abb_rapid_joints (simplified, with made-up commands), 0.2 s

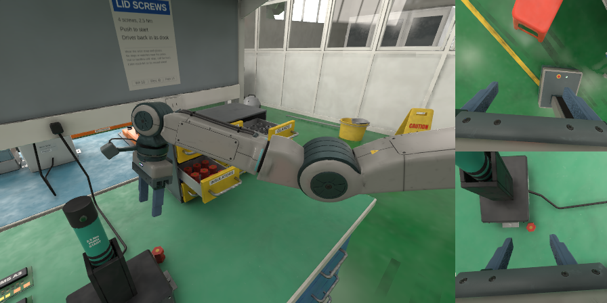R joints 69 13 36 17 -97 -57, 832 -367 192, 16 18 -97, 75 -67 0, 62. L joints -15 144 122 133 -50 23, 450 378 339, 0 0 -100, 0 -100 0, 110. Torso joints 732. Camera 601 12 531, 9 -89 -45, -100 -9 -2
T_ROB_R: MoveAbsJ [68.6,13.3,35.8,17.1,-97.4,-57.1], v10, fine, tool0;
T_ROB_R: g_MoveTo 61.9;
T_ROB_L: MoveAbsJ [-15.2,144.5,121.8,133.3,-50.3,23.2], v10, fine, tool0;
T_ROB_L: g_MoveTo 110.0;
Set_torso [731.6];

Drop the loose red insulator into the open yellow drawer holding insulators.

T_ROB_R: MoveAbsJ [68.3,13.3,35.8,17.1,-97.1,-57.1], v150, fine, tool0;
T_ROB_L: MoveAbsJ [-15.8,144.3,121.9,132.8,-49.8,23.6], v150, fine, tool0;
Set_torso [707.1];
